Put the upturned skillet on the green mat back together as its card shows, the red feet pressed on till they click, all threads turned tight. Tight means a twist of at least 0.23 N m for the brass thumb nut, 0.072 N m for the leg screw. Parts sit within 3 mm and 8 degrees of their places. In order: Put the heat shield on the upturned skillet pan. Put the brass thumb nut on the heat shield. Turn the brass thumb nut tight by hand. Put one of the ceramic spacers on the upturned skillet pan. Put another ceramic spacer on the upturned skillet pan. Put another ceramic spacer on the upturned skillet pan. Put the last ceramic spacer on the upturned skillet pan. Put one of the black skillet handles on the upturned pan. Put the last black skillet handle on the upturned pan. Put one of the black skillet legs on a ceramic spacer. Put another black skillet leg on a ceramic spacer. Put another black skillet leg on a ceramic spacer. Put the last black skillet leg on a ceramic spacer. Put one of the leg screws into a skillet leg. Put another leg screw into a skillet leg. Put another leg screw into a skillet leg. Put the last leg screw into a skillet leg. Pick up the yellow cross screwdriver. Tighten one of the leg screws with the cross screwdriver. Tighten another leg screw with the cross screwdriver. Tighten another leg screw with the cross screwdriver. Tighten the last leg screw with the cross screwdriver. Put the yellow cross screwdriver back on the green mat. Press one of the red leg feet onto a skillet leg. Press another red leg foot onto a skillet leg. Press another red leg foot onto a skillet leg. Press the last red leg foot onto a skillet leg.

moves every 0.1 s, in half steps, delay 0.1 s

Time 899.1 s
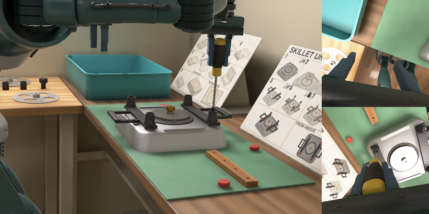C516 R536559575500600500400500497029e513519504 L446566661500600500549500413080e375521680

R500506500500610500500
R500506500500610500500
R497506500500612500500
R497506500500612500500
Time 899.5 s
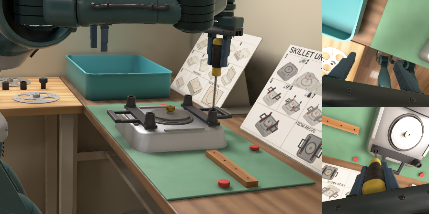C516 R536559575500600500429500570029e513519505 L446566661500600500549500413080e375521680

R500506500500612500500
R500506500500612500500
R499506501500612500500
R499506501500610500500
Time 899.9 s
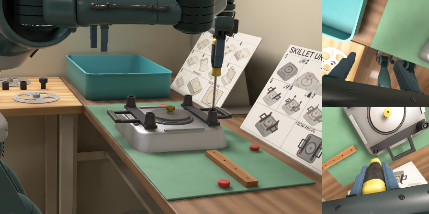C516 R536559575500600500503500600029e513520504 L446566661500600500549500413080e375521680

R500506500500610500500
R501506501500610500500e500496500
R501506501500612500500
R501506501500612500500
